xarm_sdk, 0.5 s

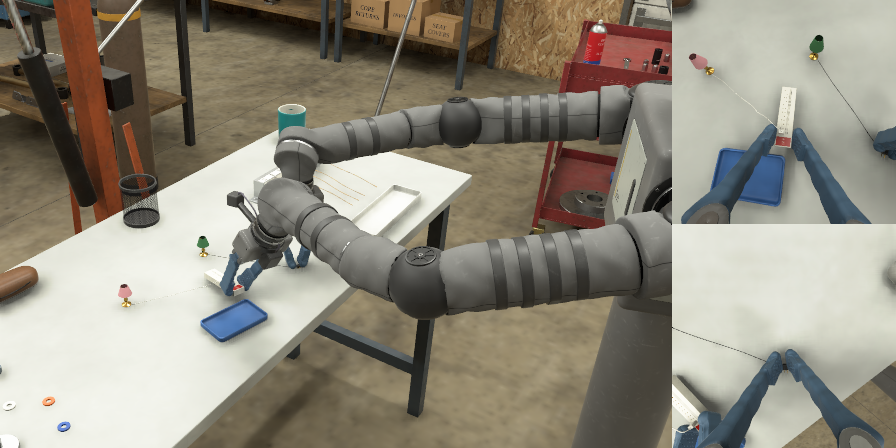R 689 -64 13, 0 0 -100, -84 -55 0, 6. L 767 80 34, 47 -17 -87, -55 -82 -14, 23. Camera 327 1130 829, 20 -84 -50, -97 -25 3
right.set_servo_cartesian([689.1, -63.9, 12.7, -179.8, -0.1, -56.8])
right.set_gripper_position(41)
left.set_servo_cartesian([767.0, 80.4, 33.5, -171.1, -28.3, -37.9])
left.set_gripper_position(161)

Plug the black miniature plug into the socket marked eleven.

right.set_servo_cartesian([688.4, -63.7, 10.8, -180.1, -0.1, -56.8])
right.set_gripper_position(29)
left.set_servo_cartesian([758.9, 73.3, 19.7, -179.6, -32.8, -23.5])
left.set_gripper_position(230)
